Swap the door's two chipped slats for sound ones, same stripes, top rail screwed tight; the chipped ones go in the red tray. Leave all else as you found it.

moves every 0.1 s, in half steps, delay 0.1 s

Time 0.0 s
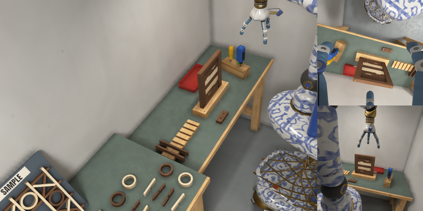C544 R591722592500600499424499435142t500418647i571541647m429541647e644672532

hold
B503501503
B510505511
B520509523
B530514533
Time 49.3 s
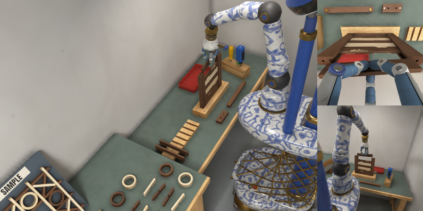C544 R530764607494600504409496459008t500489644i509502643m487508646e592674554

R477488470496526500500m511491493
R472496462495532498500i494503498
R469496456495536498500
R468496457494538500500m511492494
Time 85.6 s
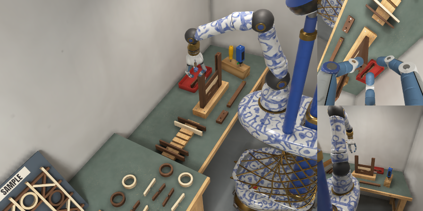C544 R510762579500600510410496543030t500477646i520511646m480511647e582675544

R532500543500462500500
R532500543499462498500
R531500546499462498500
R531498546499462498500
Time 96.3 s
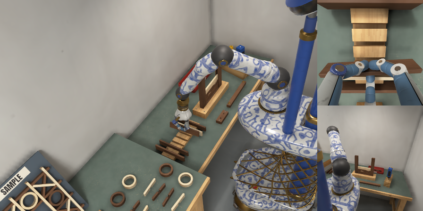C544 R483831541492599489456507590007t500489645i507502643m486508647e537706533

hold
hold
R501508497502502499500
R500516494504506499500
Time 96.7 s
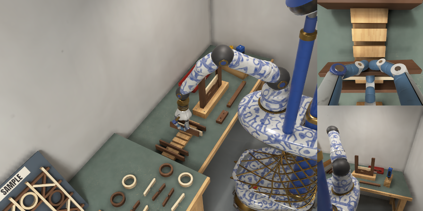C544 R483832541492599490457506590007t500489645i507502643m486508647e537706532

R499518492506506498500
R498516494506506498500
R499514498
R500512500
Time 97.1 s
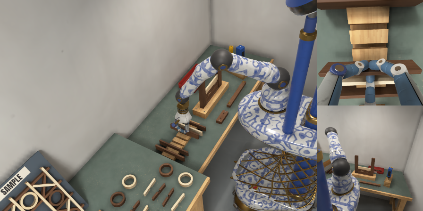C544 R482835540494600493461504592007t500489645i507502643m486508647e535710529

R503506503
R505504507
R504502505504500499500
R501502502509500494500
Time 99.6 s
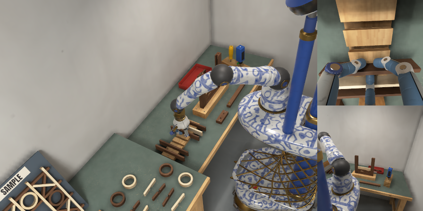C544 R482837540505599510460492591021t500482646i515508645m482510647e534717515

R503420501500498500500i504503501
R508404510500492500500t500496500i504503501
R515398522499482498500
R521398530499476498500
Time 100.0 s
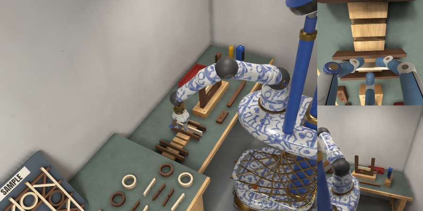C544 R484817542504599510454493589029t500477646i519510646m480511647e542705517

R522398534499472498500
R524396533501470497500i500501500e553440524
R523396536501470497500e555446523
R522396534499472498500
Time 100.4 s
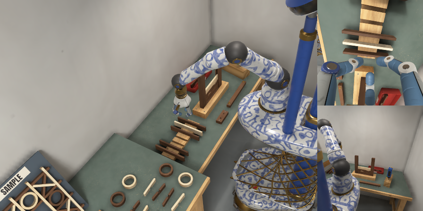C544 R489796549502599511437493577030t500477646i520511647m480511647e554691522

R523396536499472498500
R525398535501470497500
R525400535501470497500
R527408541499468496500
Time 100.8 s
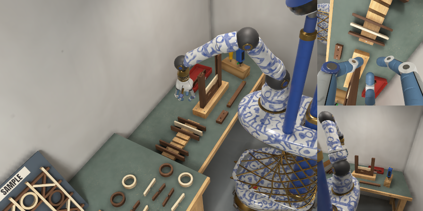C544 R493777555500599511423493564030t500477646i520511647m480511647e567682530

R533424549499466496500
R538448556499464498500
R544470560501462497500
R547484563501460497500
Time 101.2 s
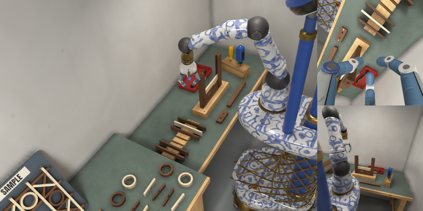C544 R502762567498600510408495539030t500477646i520512647m480511647e577677537

R547494563499460498500
R545500564499462498500
R545500564499462498500
R545500564499462498500
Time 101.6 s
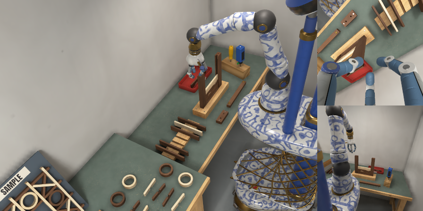C544 R510762579496600508401495515030t500477646i520512647m480511647e583675542

R548500565499462498500
R548500567501460497500
R548500565501460497500
R548500565499462498500
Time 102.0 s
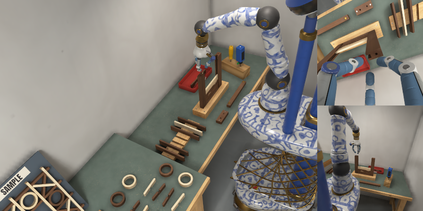C544 R521762594495600506401496484030t500477646i520512647m480511647e587674546

R548504565499462498500
R542520556499466498500
R534540547501472497500
R521562530502480499500e464508508
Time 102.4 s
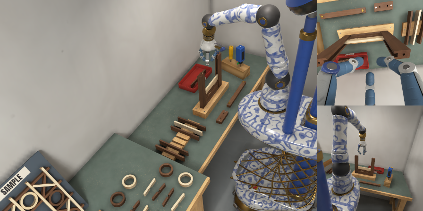C544 R529765605494600504407496462030t500477646i520512647m480511647e586674549

R510578513
R503592503
R503602501500500500500
R500604500
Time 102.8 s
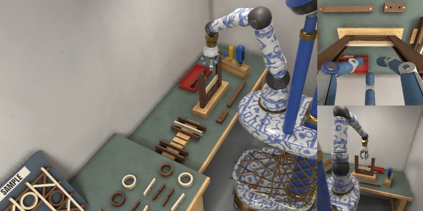C544 R531782608494600504410496457030t500477646i520512647m480511647e575678551

R500602500
R502584499
R502560499
R502534499
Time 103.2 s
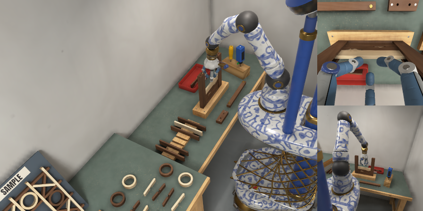C544 R531801608494600504410497456030t500477646i520512647m480511647e565683556

R500514500
hold
hold
hold
hold
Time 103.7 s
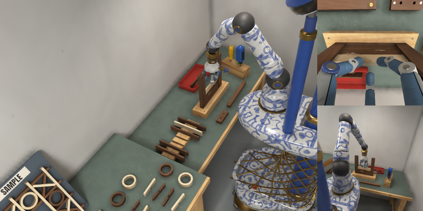C544 R531804608494600504410496456030t500477646i520512647m480511647e564684557

R497516499t500501500m501500500
R497532499t500502500i499499500m502499500e475518508
R498538501t500502499i496498498m504498498
R500532500t500501500i499499500m501499500
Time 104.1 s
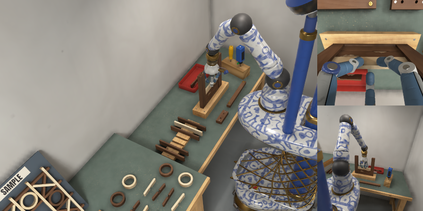C544 R530810608494600504410496456027t500478646i519511646m481511647e560686559

R500518500t500502500i497498499m504498499
R500506500t500505498i494496497m507496497
Rt500500501i501500501m499500501
Rt500501501i500500501m500500501
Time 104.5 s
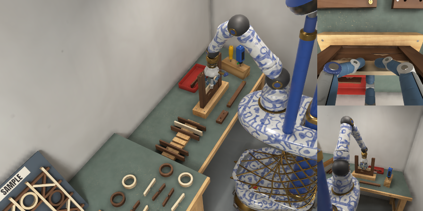C544 R530812608494600504410496457020t500481646i515509645m485509646e559687560

Rt500502501i500500502m497502501
Rt500504501i497499501m499501501
Rt500505500i496498500
Rt500505500i496498500
Rt500502499i498499499m503498499
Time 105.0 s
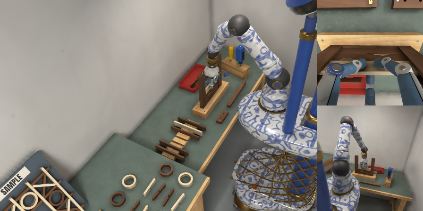C544 R530812608494600504410496457017t500485647i513508647m483510647e559687560

Rt500505498i494496497m508495497
Rt500505498i494496497
Ri495497498
Rt500504498i495498498m506496497
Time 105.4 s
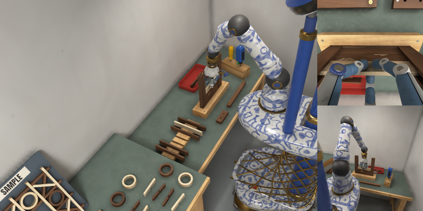C544 R530812608494600504410496457010t500488646i510504645m486508646e559687560

R500500500t500504498i495499498m507496497
hold
Rt500504498m508495496
R500496500i496499498
R500482500
R500466500t500504498i495499498
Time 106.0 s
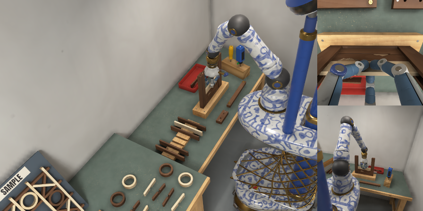C544 R530812608494600504410496457008t500489645i509503644m486508646e560687559

R500452500
R501446502t500505498i495499498m509495496
R501444502t500506497i494499497m510494495
R500444500i494498497m511494494
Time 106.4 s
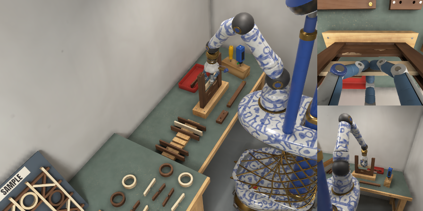C544 R531800608494600504410496456007t500490645i507502644m486508646e566682555

R500444500
R500444500
R499446503
R499446503
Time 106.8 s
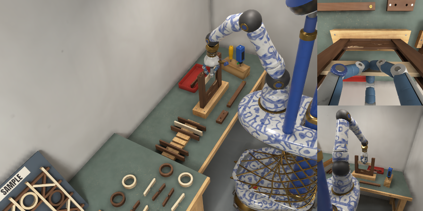C544 R531790608494600504410496457006t500490645i507502644m486508646e573679552

R500454500
R500462500
R500478500
hold
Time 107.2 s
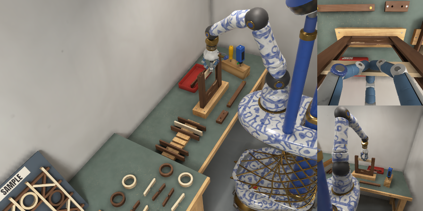C544 R531781608494600504410496457006t500490645i507502643m486509646e578677551

hold
hold
R500496500496500501500
R500492500495500504500
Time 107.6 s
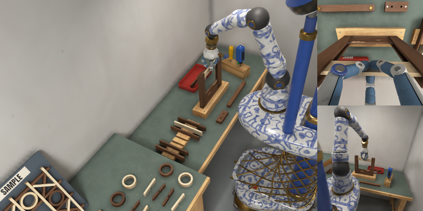C544 R531780608494600503410496457006t500490645i507502643m486509646e578677551

R501490502
R500492500498500501500
R499494496503500497500
R496496495509500494500
